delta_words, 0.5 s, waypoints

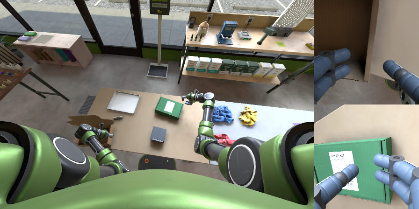R 250 826 505, -27 91 30, 85 37 -36, 19, tips 0 -19 145, 12 17 146, -12 18 147. L -413 893 203, -11 99 6, 99 11 6, 42, tips 0 30 146, 12 -29 147, -12 -29 146. Base. Head 0 60. Camera 1805, 0 87 49, 100 0 0

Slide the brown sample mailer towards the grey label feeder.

R right 3 up 2 away 1 ccw 1 open 1t500499500i500501500m500500500 L left 1 near 1 tipaway 0 close 1t500500500i500500500m500500500 B500500500
